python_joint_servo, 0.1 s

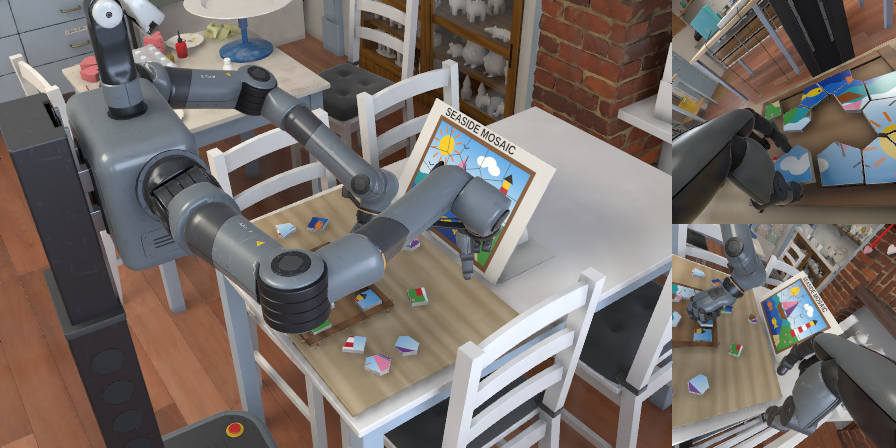R joints 14 92 -14 109 113 -57 -35, 522 -364 1015, 0 0 -100, 62 78 0, 27, tips 17 16 123, 26 76 125, 6 43 75, -13 40 67. L joints 73 22 -90 78 114 -65 -94, 446 -58 787, 7 1 -100, 88 47 7, 25, tips 17 -17 124, 26 -72 125, 6 -44 66, -13 -42 59. Torso joints 680. Base. Camera -150 -1223 1903, 35 73 -59, 88 -47 -6
right.servo_j([0.249, 1.612, -0.246, 1.910, 1.969, -0.994, -0.609])
right.gripper.move(0.027)
right.move_thumb(0.017, 0.016, 0.123)
right.move_index(0.026, 0.076, 0.125)
right.move_middle(0.006, 0.043, 0.075)
right.move_ring(-0.013, 0.040, 0.067)
left.servo_j([1.268, 0.380, -1.572, 1.362, 1.989, -1.139, -1.640])
left.gripper.move(0.025)
left.move_thumb(0.017, -0.017, 0.124)
left.move_index(0.026, -0.072, 0.125)
left.move_middle(0.006, -0.044, 0.066)
left.move_ring(-0.013, -0.042, 0.059)
torso.move(0.680)
base.move(0.000, 0.000, 0.000)

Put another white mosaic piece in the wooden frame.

right.move_middle(0.006, 0.044, 0.074)
right.move_ring(-0.013, 0.040, 0.066)
left.servo_j([1.266, 0.358, -1.573, 1.333, 1.981, -1.183, -1.698])
left.gripper.move(0.010)
left.move_thumb(0.018, -0.022, 0.123)
left.move_index(0.025, -0.068, 0.124)
